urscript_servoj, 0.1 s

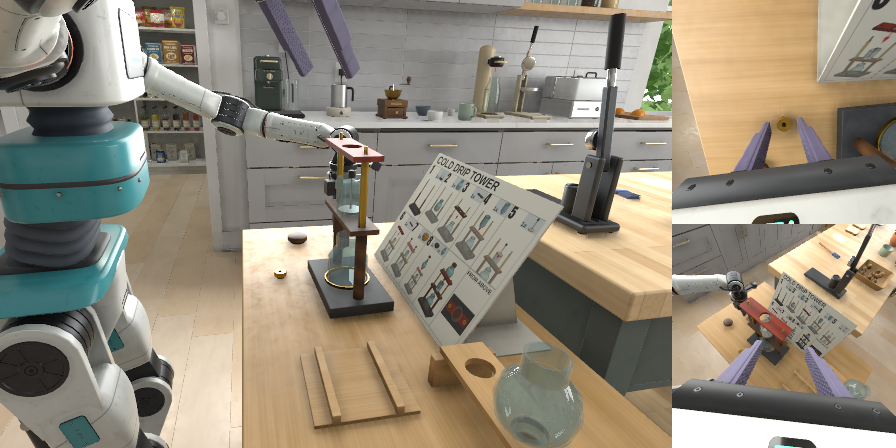R joints 110 68 -70 128 -80 83 35, 421 -194 452, 53 32 -79, 52 -86 0, 80. L joints 61 17 -68 56 -120 84 35, 569 155 30, 0 0 -100, 1 -100 0, 48. Torso joints 396. Base. Camera 246 -810 448, 29 89 -35, 95 -30 3
servoj([1.9245, 1.1826, -1.2158, 2.2399, -1.3940, 1.4551, 0.6026]) # right
rq_move(95) # right
servoj([1.0610, 0.2949, -1.1900, 0.9768, -2.0867, 1.4698, 0.6190]) # left
rq_move(159) # left
set_torso([0.396])
set_base([0.000, 0.000, 0.0000])

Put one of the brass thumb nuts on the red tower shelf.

servoj([1.0461, 0.2837, -1.1976, 0.9491, -2.0960, 1.4389, 0.6100]) # left
set_base([0.000, 0.000, 0.0001])
